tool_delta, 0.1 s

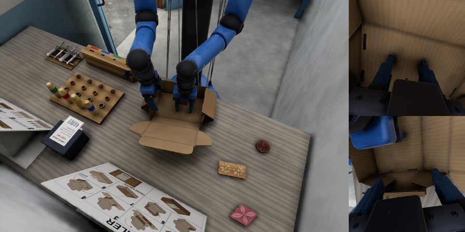R -83 672 492, 17 98 7, -14 9 -98, 94. L 35 754 487, -1 99 -10, -99 0 15, 50. Base. Camera 770, -1 86 51, 100 1 0

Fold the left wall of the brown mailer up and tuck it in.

R486500500500494501500 L500499507500501500501 B500500500
